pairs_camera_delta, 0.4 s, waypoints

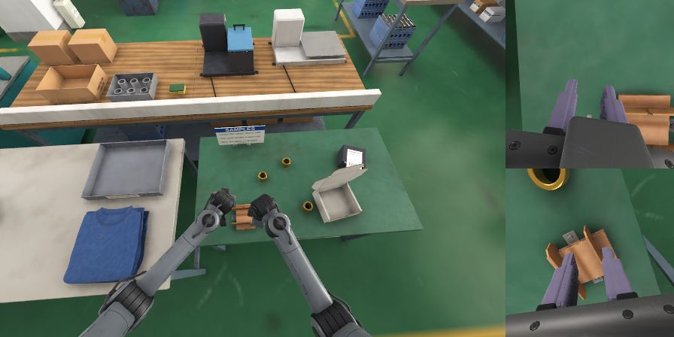R 19 220 832, -8 43 90, -21 87 -44, 32. L -130 130 874, -11 5 99, 98 18 10, 32. Base. Head 0 63. Camera 1745, 0 -45 -89

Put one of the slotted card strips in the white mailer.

R: position x=-21 y=+1 z=+0 rotation rx=-0.4 ry=-8.2 rz=-14.2 | L: position x=-3 y=-3 z=+3 rotation rx=+1.8 ry=+0.2 rz=+0.5 | base forward=+0 left=+0 turn_left=+0.0 | head pan=-0.1 tilt=+0.0
